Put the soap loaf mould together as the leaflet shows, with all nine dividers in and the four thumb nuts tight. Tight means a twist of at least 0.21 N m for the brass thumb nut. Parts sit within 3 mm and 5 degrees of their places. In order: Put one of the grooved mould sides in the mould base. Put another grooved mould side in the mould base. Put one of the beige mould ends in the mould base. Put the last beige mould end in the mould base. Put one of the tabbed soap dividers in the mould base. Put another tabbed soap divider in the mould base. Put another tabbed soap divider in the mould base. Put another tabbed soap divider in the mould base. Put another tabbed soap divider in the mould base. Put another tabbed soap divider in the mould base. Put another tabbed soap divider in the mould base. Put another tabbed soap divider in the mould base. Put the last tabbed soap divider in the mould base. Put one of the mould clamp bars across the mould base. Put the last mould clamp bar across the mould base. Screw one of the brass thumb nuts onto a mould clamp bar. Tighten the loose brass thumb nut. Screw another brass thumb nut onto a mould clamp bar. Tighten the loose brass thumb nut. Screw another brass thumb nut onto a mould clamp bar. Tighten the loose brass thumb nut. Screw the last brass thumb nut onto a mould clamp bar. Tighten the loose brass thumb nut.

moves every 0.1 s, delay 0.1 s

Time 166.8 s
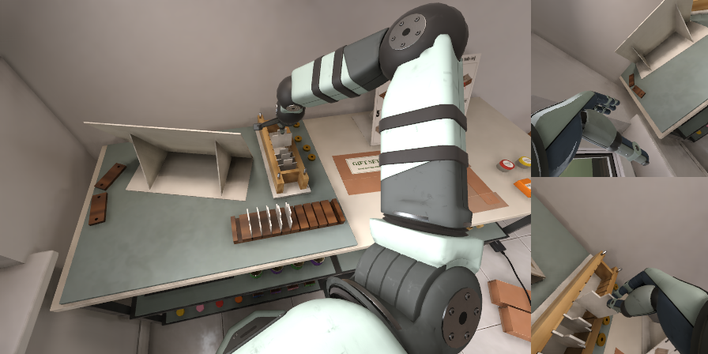C553 R513623390508599512496489599000t513534605i514544606m505538553r491536547e549533324 L383580259500600500529500404080t513510603i518411604m503411605r489410602e445504232 E469553

R501502498
R501502499
R500502499
R499502499
R499502498
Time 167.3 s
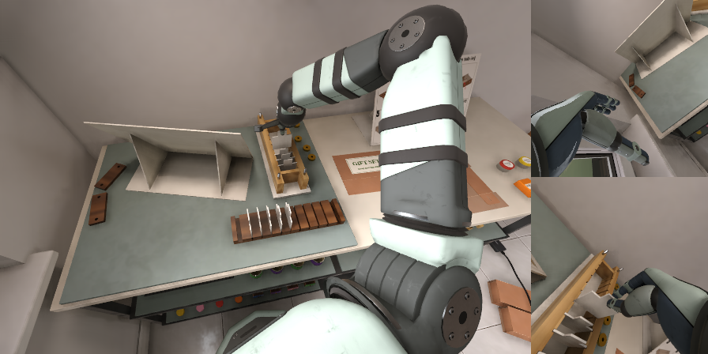C553 R513625390508599512495489599000t513534605i514544606m505538553r491536547e548533324 L383580259500600500529500404080t513510603i518411604m503411605r489410602e445504232 E469553

R500502498
R500502499
R501503499
R501502499
hold
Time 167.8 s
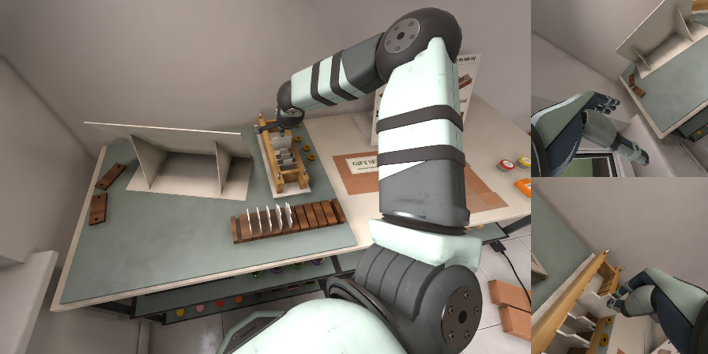C553 R513626390508599512495489599000t513534605i514544606m505538553r491536547e548534325 L383580259500600500529499404080t513510603i518411604m503411605r489410602e445503232 E469553

R500500499
hold
hold
hold
hold
R501506499
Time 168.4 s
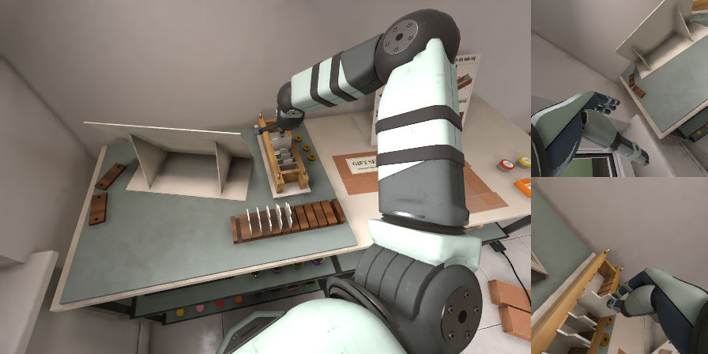C553 R513626390508599512495489599000t513534605i514544606m505538553r491536547e548534325 L383580259500600500529499404080t513510603i518411604m503411605r489410602e445503232 E469553

R502514499500500502500
R503518499500500503500
R503519500500500503500
R502519500
R502517499500500502500
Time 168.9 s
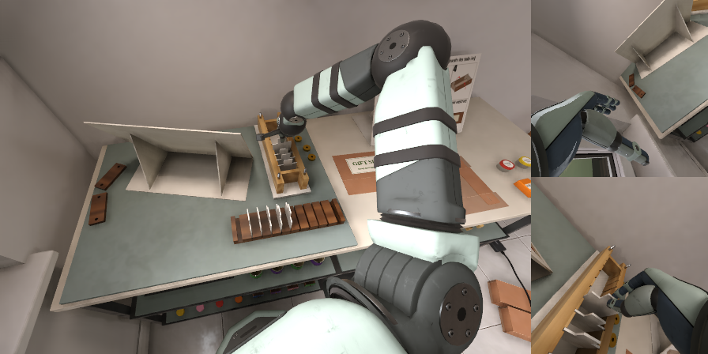C553 R514635390504599511495489599000t513534605i514544606m505538553r491536547e549540328 L383580259500600500529499404080t513510603i518411604m503411605r489410602e445503232 E469553

R501511499
R501506499
hold
hold
hold
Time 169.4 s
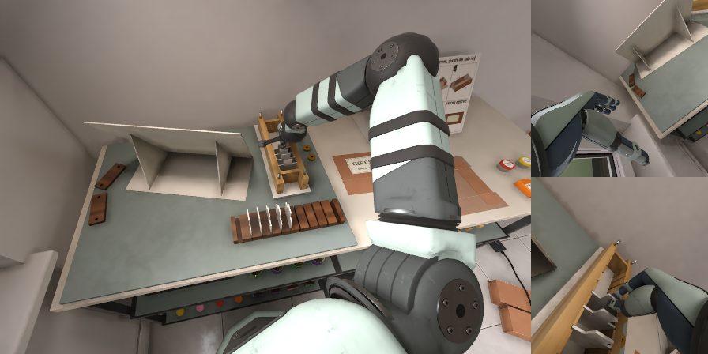C553 R514639391503599511495489599000t513534605i514545606m505538553r491536547e549542329 L383580259500600500529500404080t513510603i518411604m503411605r489410602e445504232 E469553

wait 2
Rt501505498i500495498
Rt500501500i500499500
Rt500499500i500501500
hold
Rt500499500i500501500
Rt501499500i500503500
Rt501496499i500508499
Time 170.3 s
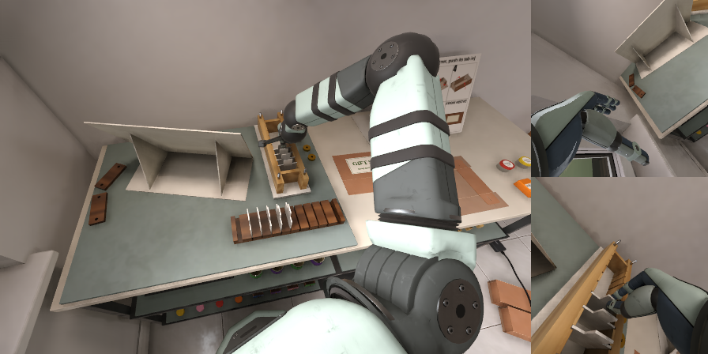C553 R514639391503599511495489599000t513531605i514544606m505538553r491536547e549542329 L383580259500600500529499404080t513510603i518411604m503411605r489410602e445504232 E469553

Rt500494499i498514499m500499504r500499504
Ri499509498m500500505
Rt500498500i499503500m500499506r500499505
Rm500500502r500499504
Rt500500501m500500502r500499504
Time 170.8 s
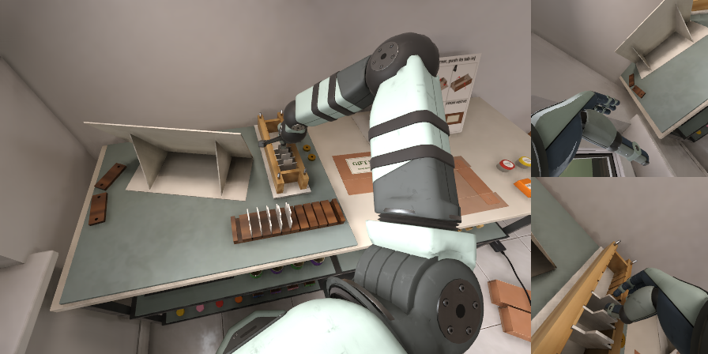C553 R514639391503599511495489599006t513526604i513554605m505537558r491534553e549542329 L383580259500600500529499404080t513510603i518411604m503411605r489410602e445503232 E469553

Ri500498500m500500502
hold
R500492498m500500502
R500479496m500500502
R502473487500503500500
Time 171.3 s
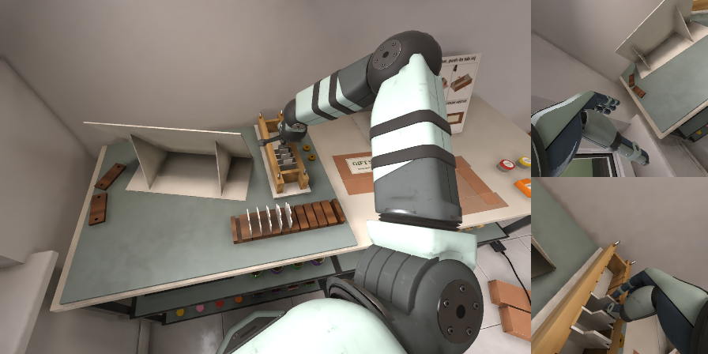C553 R514636390503599511495489599005t513526605i513552605m505537561r491534555e550539327 L384580259500600500529499404080t513510603i518411604m503411605r489410602e445503232 E469553

R505477475499509501500
R506484465499515501500m500500501
R507491460499518500500
R506495459499519500500
R505497459499520500500e478493497
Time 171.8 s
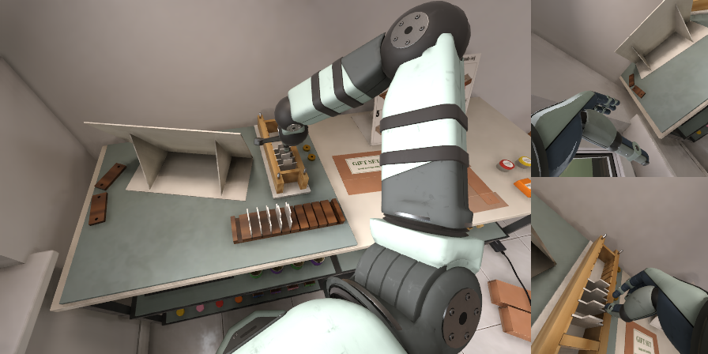C553 R517628373504599510520490597005t513526605i513552605m505537562r491534555e546531323 L383580260500600500529499404080t513510603i518411604m503411605r489410602e445504232 E469553

R505498461499520500500
R504500466499519500500
R503501471499519500500
R502501476499519500500
R501500479500519500500e472497493
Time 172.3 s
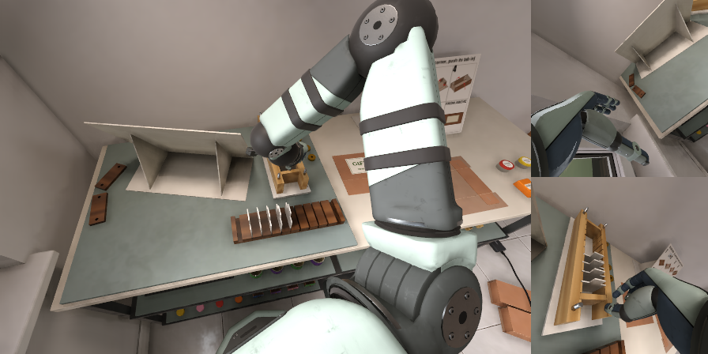C553 R519628357505600507553491585005t513526605i513552605m505537562r491534555e535529321 L383580260500600500529499404080t513510603i518411604m503411605r489410602e445504233 E469553

R501501480500519500500e472497492
R500502479500519500500e475499493
R499503479499519500500e477499493
R499503480499519501500e479500493
R499503480500519501500e485503496
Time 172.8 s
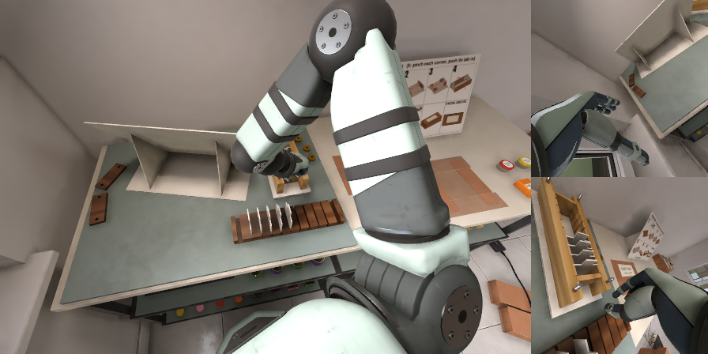C553 R519630346506600505578492562005t513526605i513552605m505537562r491534555e522528317 L384580260500600500529500404080t513510603i518411604m503411605r489410602e445504233 E469553

R498504480500519501500e489506500
R498504480500519500500e491507502
R498504481500519500500
R498504480500518501500
R498504480500518501500e491502497
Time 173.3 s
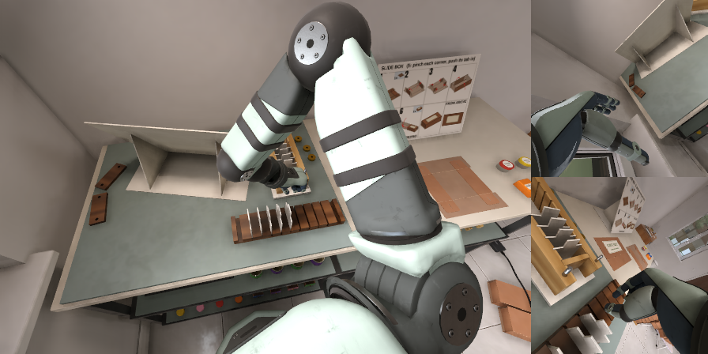C553 R517632336506600503595493531005t513526605i513552605m505537562r491534555e518531317 L384580260500600500529500404080t513510603i518411604m503411605r489410602e445504233 E469553

R499504480500519500500e491501496
R498504484500516500500
R499506487500511501500
R500505492500506501500
R501503496
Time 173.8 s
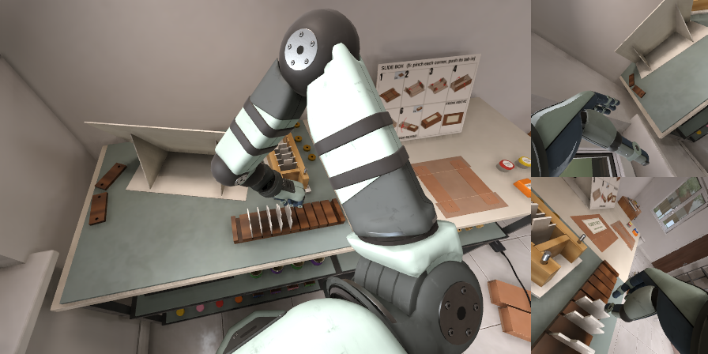C553 R516635328505600502600495507005t513526605i513552605m505537562r491534555e516532317 L384580260501600500529500404080t513510603i518411604m503411605r489410602e445504233 E469553

hold
hold
hold
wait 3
R501505500500501499500
R502511501
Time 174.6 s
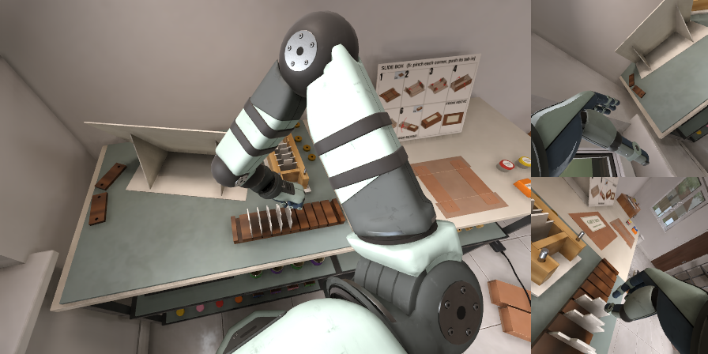C553 R516636328506600502600494507005t513526605i513552605m505537562r491534555e515533318 L384580260500600500529500404080t513510603i518411604m503411605r489410602e445504233 E469553

R501514501
R501513500
R501509499
R501504499
R501501499
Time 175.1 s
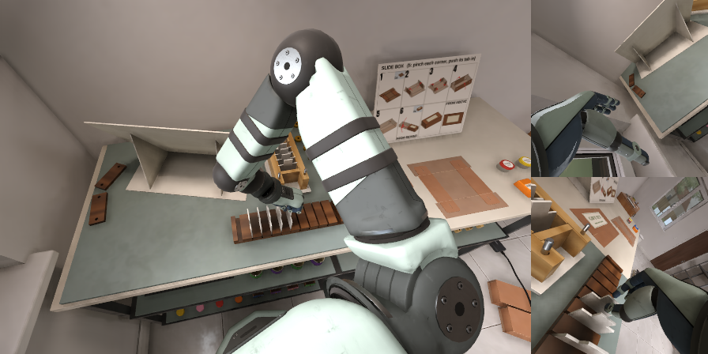C553 R517641329506600502600494506005t513526605i513552605m505537562r491534555e513538320 L384580259501600500529499404080t513510603i518411604m503411605r489410602e445503232 E469553

hold
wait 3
Rt500505499i500497500
Rt499507499i500495500
Ri500495500
Rt500504500i501495500
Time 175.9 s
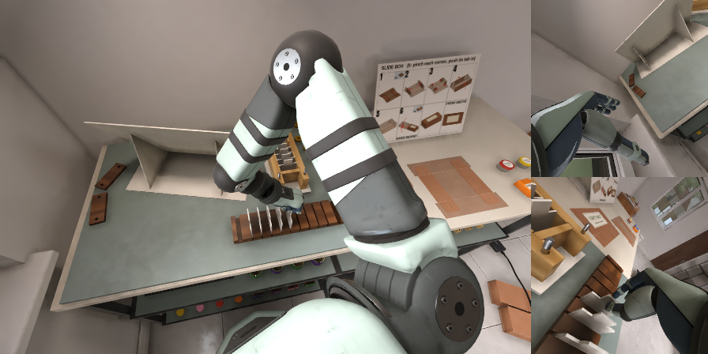C553 R517641329506600502600494506000t513531604i513549606m505537562r491534555e513538320 L384580260500600500529500404080t513510603i518411604m503411605r489410602e445504232 E469553

Rt500503501i501495500
Rt501503500i501495499
Rt500502499i500497499
Rt501506497i501493497m500500498r500500499
Rt501509496i501491496m500500497r500500497
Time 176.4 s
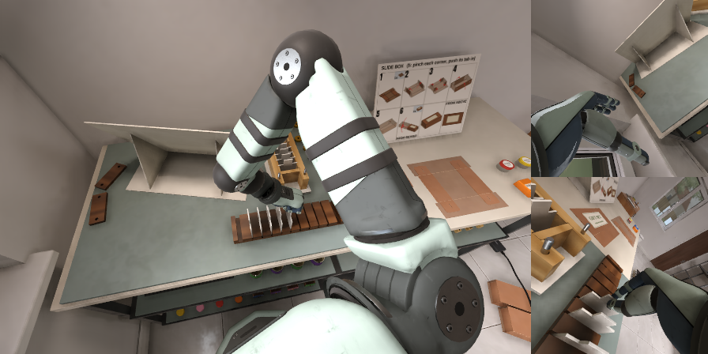C553 R517641329506600502600494506000t512533605i514545606m505537562r491534555e513538320 L384580260500600500529500404080t513510603i518411604m503411605r489410602e445504233 E469553

hold
Rt501509497m500500497
Rr500500498
Rm500500497r500500498
Rr500500498
hold
R500493500m500500498r500501498
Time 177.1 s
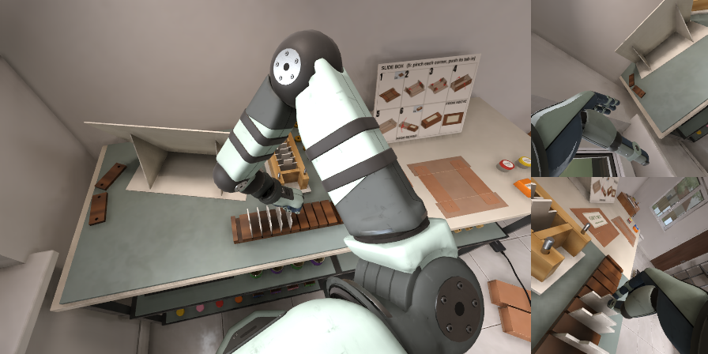C553 R517641329506600502600494506000t512534604i514545605m505537557r491534550e513538320 L384580260500600500529500404080t513510603i518411604m503411605r489410602e445504232 E469553

R500480500
R500469502500498500500
R499464506500493500500m500500498r500501498
R497464511499488500500
R496468515499485500500
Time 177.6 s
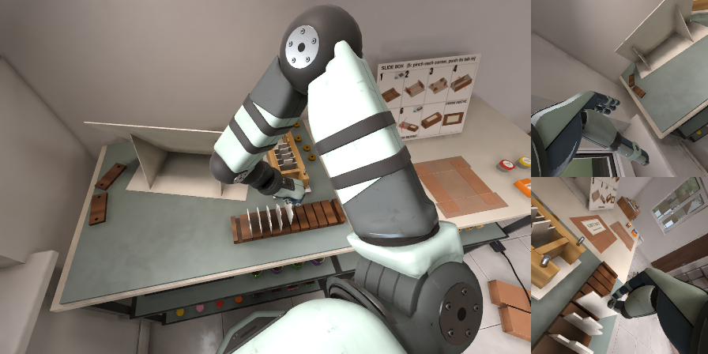C553 R516627332506600502599494516000t512534604i514545605m506537554r491535547e517526313 L384580259500600500529500404080t513510603i518411604m503411605r489410602e445504233 E469553

R495472520499483500500
R495475524499482500500
R496479527500481500500
R497483528500481500500
R498486529500481499500
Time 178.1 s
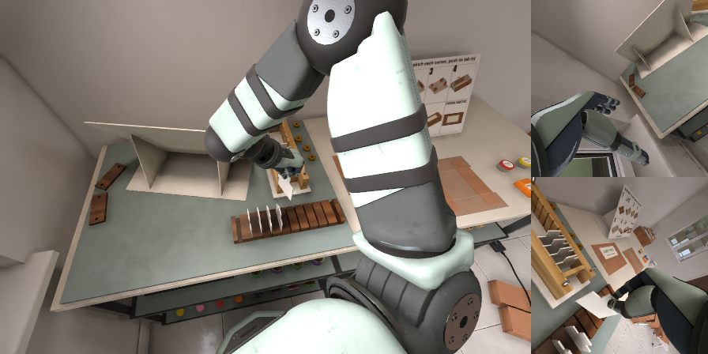C553 R513615343506600502590494544000t512534604i514545605m506537553r491535547e520518306 L384580260501600500529499404080t513510603i518411604m503411605r489410602e445504233 E469553

R499490528500482499500
R499493527500482500500
R499496527500481500500
R500498527500482500500
R501499527500482500500
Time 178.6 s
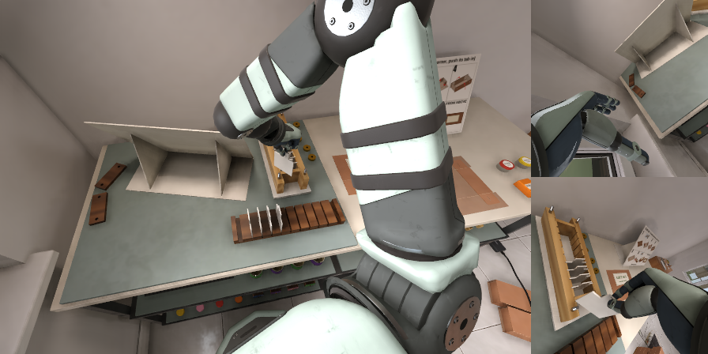C553 R512611358507600504570493571000t512534604i514545605m506537553r491535547e524517307 L384580260501600500529500404080t513510603i518411604m503411605r489410602e445504232 E469553

R501500528500482499500
R500502528500481499500
R500503527500481500500
R501503527500482500500e517507513
R501503527500482500500
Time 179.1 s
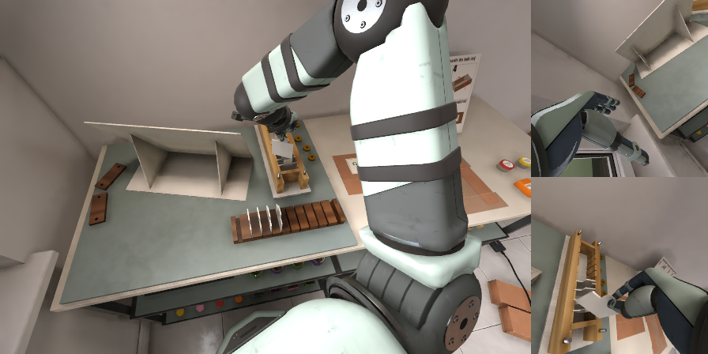C553 R512612373507600505542493591000t512534604i514545605m506537553r491535547e531519312 L384580260501600500529500404080t513510603i518411604m503411605r489410602e445503232 E469553

R501504526500482500500
R501503526501481500500
R501503527501481500500
R501504526501482499500
R500506524501483499500
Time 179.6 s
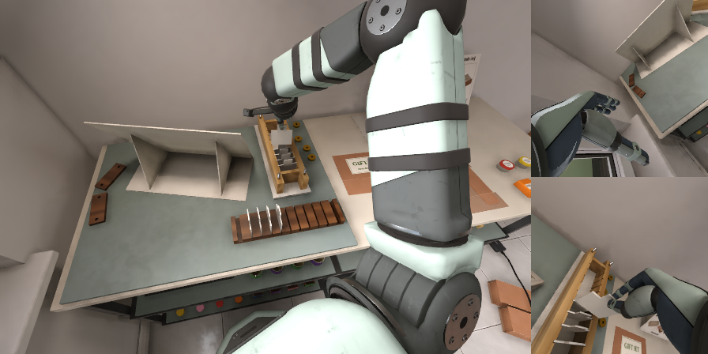C553 R512614388506600507510492599000t512534604i514545605m506537553r491535547e539524317 L384580259500600500529500404080t513510603i518411604m503411605r489410602e445504232 E469553

R500509519500486500500
R501513513500492500500
R501514507501497500500
R500512503501499500500
R500508500
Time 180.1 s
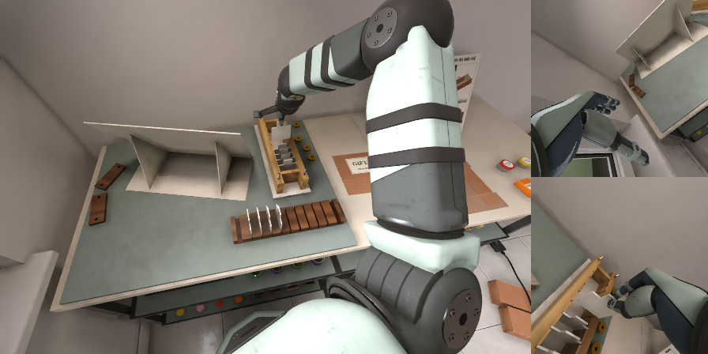C553 R512621397506599509492492599000t512534604i514545605m506537553r491535547e540530322 L383580259500600500529499404080t513510603i518411604m503411605r489410602e445503232 E469553

R500504498
hold
hold
hold
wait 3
R500499499501500500500t502509497i501492498m500501499r500501500
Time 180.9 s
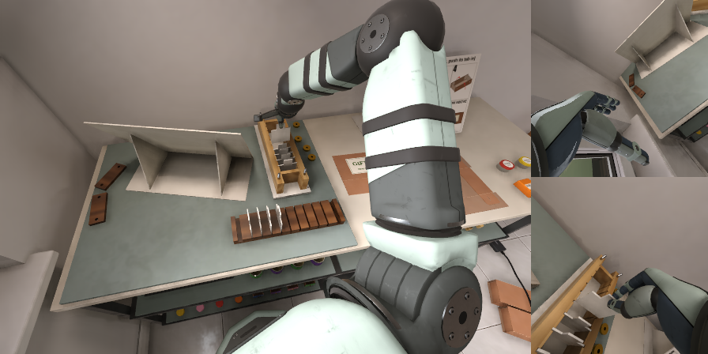C553 R512622396506599509493492599000t512534604i514545605m506537553r491535547e540530322 L384580259500600500529500404080t513510603i518411604m503411605r489410602e445504232 E469553

R500499498502500499500
R500501498
hold
R500501499
hold
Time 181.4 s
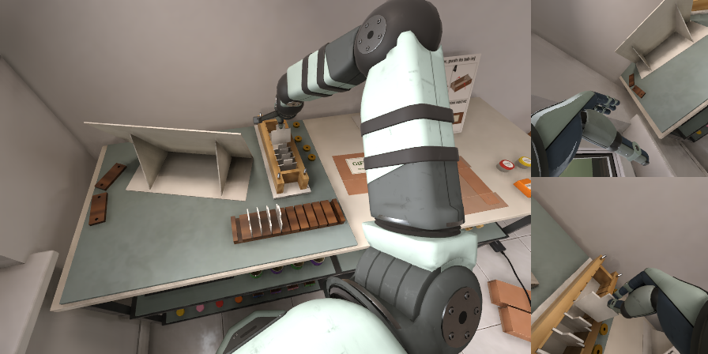C553 R512623396507599510492490599000t513534604i514545606m506538553r491536547e539531323 L384580259500600500529499404080t513510603i518411604m503411605r489410602e445504232 E469553

hold
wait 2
R500498498504498501500
R501498497507497502500
R502499497507497503500
R501500498505498502500
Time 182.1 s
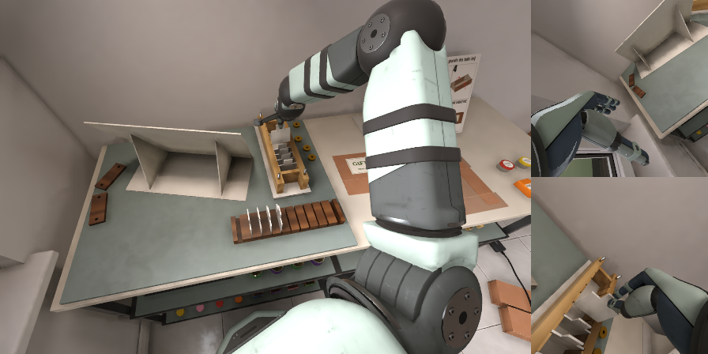C553 R512623396505598517490484598000t513534604i514545606m506538553r491536547e542530322 L384580259500600500529499404080t513510603i518411604m503411605r489410602e445504232 E469553

hold
hold
hold
hold
hold
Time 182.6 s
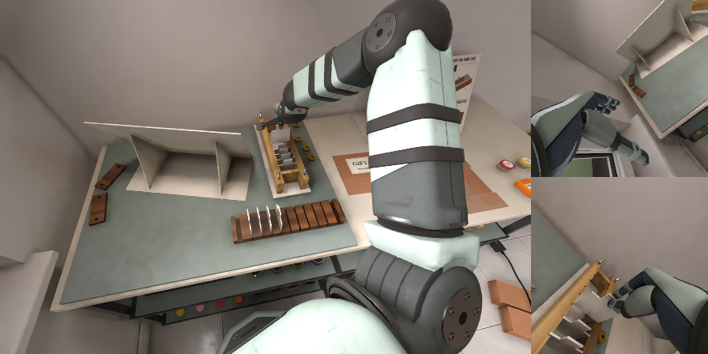C553 R512623396504598520489481598000t513534604i514545606m506538553r491536547e542530322 L383580259500600500529499404080t513510603i518411604m503411605r489410602e445504232 E469553

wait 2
R500500498501500500500
R500502498i502491496
R500503498
R499502499
R499501499
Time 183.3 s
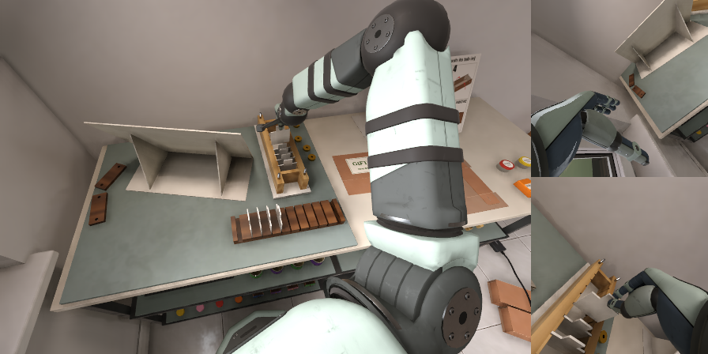C553 R512624396504598520489480597000t513534604i514545605m506538553r491536547e541531323 L384580259500600500529500404080t513510603i518411604m503411605r489410602e445504232 E469553

R499502499
R500502499
R500503499
R501503499
hold
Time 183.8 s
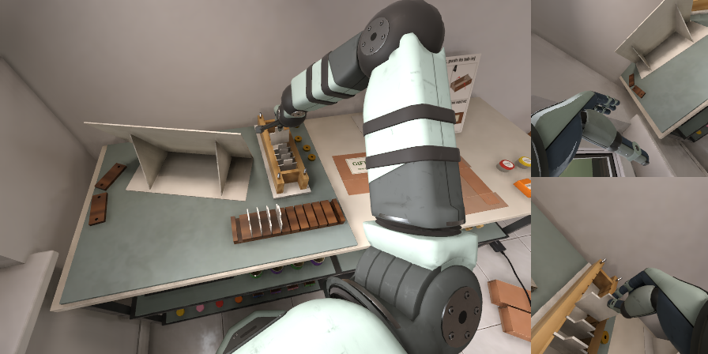C553 R511625396503598520489480597000t513534604i515545605m506538553r491536547e541532324 L384580259500600500529500404080t513510603i518411604m503411605r489410602e445504232 E469553

R501499499
hold
hold
hold
hold
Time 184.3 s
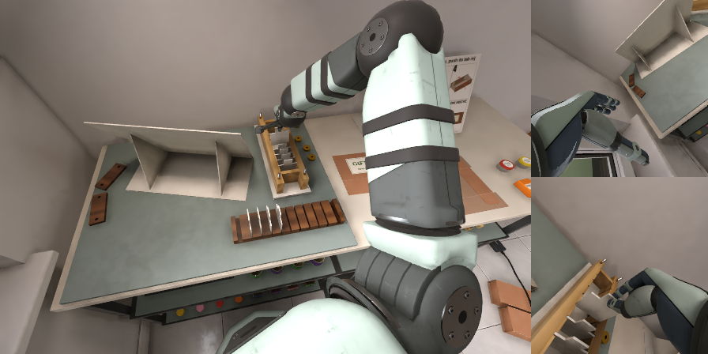C553 R511625396504598520489480597000t513534604i515545605m506538553r491536547e541532323 L384580259500600500529499404080t513510603i518411604m503411605r489410602e445504232 E469553

hold
R500494499
R501490499
R501492499
R502496499
R502499499
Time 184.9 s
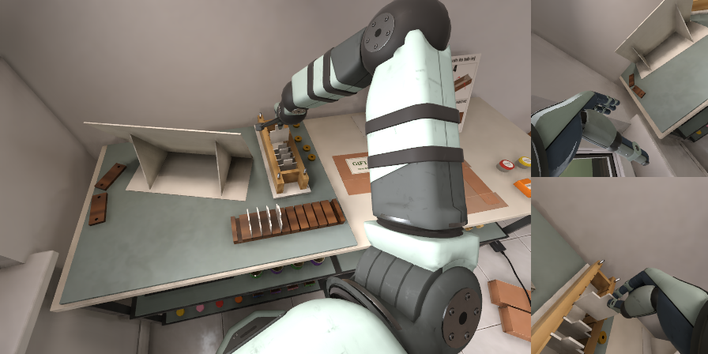C553 R511623396504598520489480597000t513534604i515545605m506538553r491536547e541530322 L384580259500600500529500404080t513510603i518411604m503411605r489410602e445504232 E469553

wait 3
R500499499
hold
hold
R500498499500501499500
R500497499499503499500
R500498499499503499500
